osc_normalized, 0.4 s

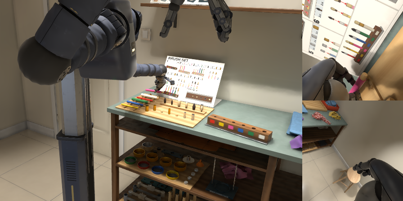R 316 -469 582, 0 0 -100, 100 0 0, 96, tips 15 -12 123, 21 106 124, 4 106 125, -13 107 122, -28 104 102. L 173 800 58, -45 22 -86, -44 -90 0, 3, tips 15 -34 124, 16 -61 126, 7 -44 69, -10 -40 61, -21 -40 55. Base. Camera 282 -1073 643, -7 94 -33, 100 9 3

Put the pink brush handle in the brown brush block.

[0.000, 0.000, 0.000, 0.000, 0.000, 0.000, -1.00, 0.000, 0.000, 0.000, 0.000, 0.000, 0.000, 0.000, 0.000, 0.000, 0.000, 0.000, 0.000, 0.000, 0.000, 0.000, -0.001, -0.002, 0.057, 0.000, 0.000, 0.000, 1.00, 0.000, 0.000, 0.000, 0.000, 0.000, 0.000, 0.000, 0.000, 0.000, 0.000, 0.000, 0.000, 0.000, 0.000, 0.000, 0.000, 0.000, 0.000]
